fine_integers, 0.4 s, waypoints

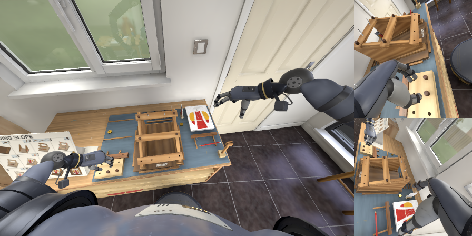R 494 -181 1171, 5 13 -99, 37 92 14, 96, tips 15 -12 123, 24 106 124, 7 107 125, -10 40 66, -22 39 60. L 267 416 889, -5 0 -100, -59 81 3, 34, tips 15 -22 125, 24 -71 125, 7 -71 125, -10 -40 66, -21 -39 60. Base. Head 6 52. Camera 124 8 1559, 61 6 -79, 11 -99 0
49402,-18143,117141,5980,30509,2100,9600,1546,-1248,12295,2362,10589,12425,672,10655,12513,-992,4036,6639,-2153,3873,5955,26745,41574,88900,9630,-29414,-195,3435,1456,-2206,12470,2396,-7135,12513,669,-7148,12538,-1029,-4025,6578,-2110,-3883,5970,0,0,0,1054,9091

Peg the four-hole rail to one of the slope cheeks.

49435,-18122,117143,5980,30507,2093,9600,1552,-1253,12313,2367,10588,12438,679,10659,12508,-997,4059,6631,-2135,3874,5952,25621,42517,87042,9106,-30101,46,3413,1468,-2213,12472,2393,-7202,12513,672,-7147,12537,-1041,-4043,6570,-2069,-3869,5974,-2,8,2,1054,9086
